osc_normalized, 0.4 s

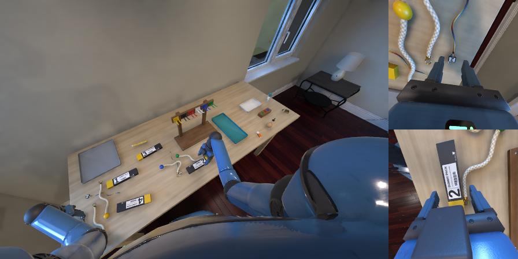R 478 -189 910, -9 33 -94, 96 26 0, 76. L 333 594 897, 0 0 -100, -42 91 0, 43. Base. Camera 103 -20 1764, 60 -16 -79, -26 -96 0

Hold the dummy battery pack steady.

[0.000, -0.005, -0.077, 0.000, 0.000, 0.000, -0.23, 0.001, 0.000, -0.087, 0.000, 0.000, 0.014, 0.26, 0.000, 0.000, 0.000]
